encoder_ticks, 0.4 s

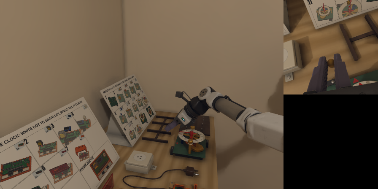R joints -64 80 95 114 -40 -65 118, 838 49 914, 71 3 -71, 4 -100 0, 13. Torso joints 665. Base. Camera 570 791 1305, 45 -84 -29, -88 -47 -2
1323,2957,3126,3350,1592,1309,3386,13,665,0,0,2048

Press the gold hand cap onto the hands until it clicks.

1290,2965,3126,3530,1607,1209,3308,7,665,0,0,2048
